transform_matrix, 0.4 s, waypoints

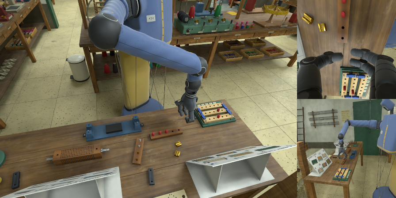R 718 -211 113, 1 1 -100, -92 38 -1, 18, tips 0 -21 159, 15 19 160, -15 20 160. Base. Camera 1098 -800 880, -57 45 -68, 60 80 2
matrix: -0.381 -0.924 0.013 0.718 -0.924 0.381 0.007 -0.211 -0.011 -0.009 -1.000 0.113; gripper: 0.018; thumb: 0.000 -0.021 0.159; index: 0.015 0.019 0.160; middle: -0.015 0.020 0.160
base: 0.000 0.000 0.000

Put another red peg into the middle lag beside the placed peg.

matrix: -0.382 -0.924 0.010 0.695 -0.924 0.382 0.005 -0.326 -0.008 -0.008 -1.000 0.081; index: 0.015 0.020 0.160; middle: -0.015 0.019 0.160
